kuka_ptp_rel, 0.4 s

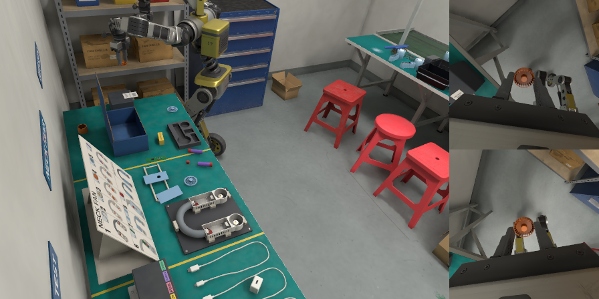R joints 109 15 -95 95 -72 89 -101, 400 -1 196, 0 0 -100, 0 -100 0, 41. L joints -19 116 17 122 109 -74 38, 346 332 153, 0 0 -100, 0 -100 0, 41. Torso joints 360. Base. Camera -755 1697 983, 24 -72 -65, -92 -37 8

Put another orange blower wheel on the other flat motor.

R: PTP_REL {A1 0.07, A2 0.04, A3 0.04, A4 0.12, A5 0.05, A6 0.07, A7 0.09}
R: GRIP(38.6)
L: PTP_REL {A1 0.06, A2 -0.06, A3 -0.02, A4 -0.01, A5 0.01, A6 -0.03, A7 -0.04}
L: GRIP(38.6)
SET_base({forward -116.2, left 12.9, turn_left -12.79})
